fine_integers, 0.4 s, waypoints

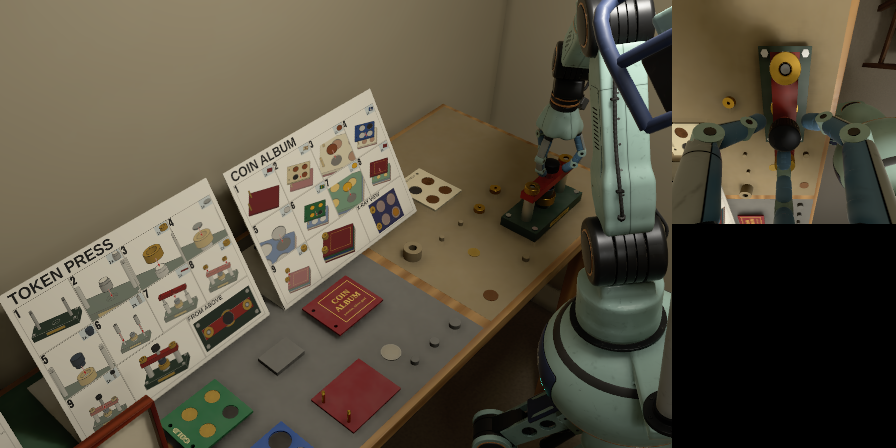R 21 -401 135, 0 0 -100, -39 92 0, 47, tips 0 -31 146, 27 15 146, -27 16 146. Base. Camera 343 1015 1132, 8 -76 -65, -99 -10 0
2088,-40086,13472,-6299,30756,-35,4679,0,-3137,14604,2732,1538,14635,-2735,1555,14621,0,0,0

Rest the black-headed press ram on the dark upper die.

935,-39237,18175,-6298,30758,-43,6965,0,-4296,14704,3698,2148,14685,-3701,2135,14697,-1,-3,0
